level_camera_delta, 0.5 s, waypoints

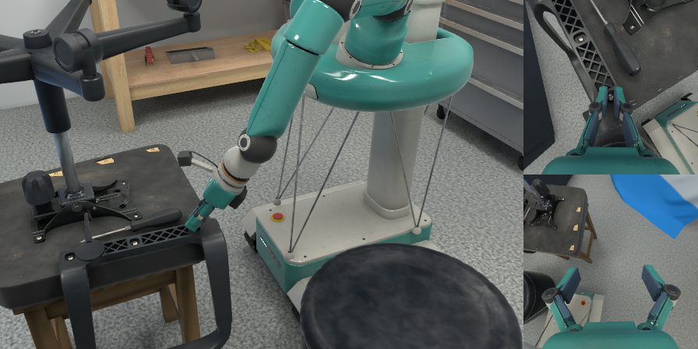R -280 377 1518, -55 75 -36, -56 -1 83, 96. L -146 667 880, -57 82 9, 17 1 99, 11. Camera 1284, -1 53 85, 100 1 0

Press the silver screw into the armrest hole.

R500500500 L500500500500500500516
